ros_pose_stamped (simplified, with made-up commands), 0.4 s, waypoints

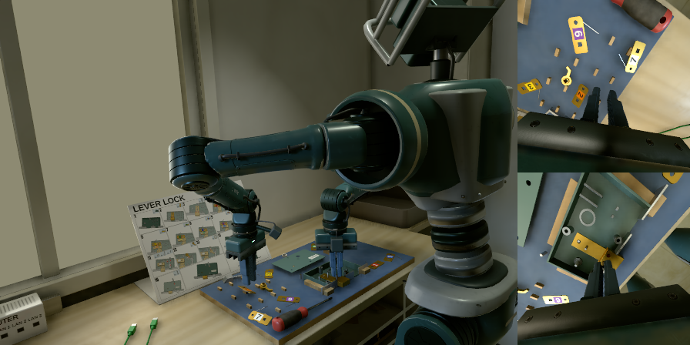R 300 21 58, 0 0 -100, -71 -71 0, 5. L 396 257 93, 0 -1 -100, -26 97 -1, 15. Base. Camera -350 806 550, 76 -62 -19, -64 -77 -7
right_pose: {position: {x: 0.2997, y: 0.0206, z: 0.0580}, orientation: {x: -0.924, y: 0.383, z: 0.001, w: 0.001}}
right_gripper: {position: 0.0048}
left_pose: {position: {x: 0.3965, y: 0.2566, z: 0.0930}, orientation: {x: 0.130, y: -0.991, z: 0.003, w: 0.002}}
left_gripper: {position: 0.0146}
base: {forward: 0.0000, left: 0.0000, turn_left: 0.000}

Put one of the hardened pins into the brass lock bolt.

right_pose: {position: {x: 0.2998, y: 0.0206, z: 0.0480}, orientation: {x: -0.924, y: 0.383, z: 0.002, w: 0.001}}
right_gripper: {position: 0.0000}
left_pose: {position: {x: 0.3964, y: 0.2568, z: 0.0929}, orientation: {x: 0.130, y: -0.991, z: 0.003, w: 0.002}}
base: {forward: -0.0002, left: 0.0002, turn_left: 0.000}
